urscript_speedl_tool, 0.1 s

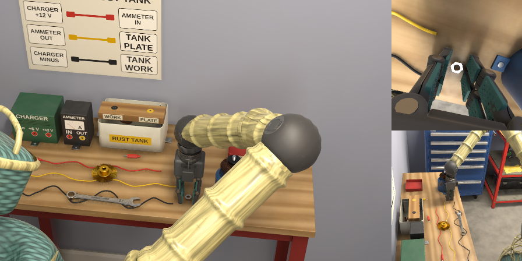R 19 1311 1326, -1 100 1, 99 1 -10, 27. Camera 2111, 2 63 78, 100 -3 0

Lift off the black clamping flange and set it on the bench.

speedl(in_tool([0.000, 0.005, -0.180, 0.00, -0.01, 0.03]), a=5)
rq_move(137)
